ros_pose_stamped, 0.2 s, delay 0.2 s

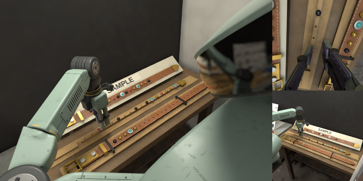R 647 48 56, -1 -1 -100, -98 -20 1, 23. Base. Camera 139 205 576, 67 -44 -60, -60 -80 -8
pose: {position: {x: 0.6466, y: 0.0476, z: 0.0559}, orientation: {x: 0.775, y: -0.632, z: -0.001, w: 0.004}}
gripper: {position: 0.0233}
base: {forward: 0.0000, left: 0.0000, turn_left: 0.000}

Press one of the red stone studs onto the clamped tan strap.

pose: {position: {x: 0.6615, y: 0.0646, z: 0.0411}, orientation: {x: 0.766, y: -0.643, z: 0.001, w: 0.000}}
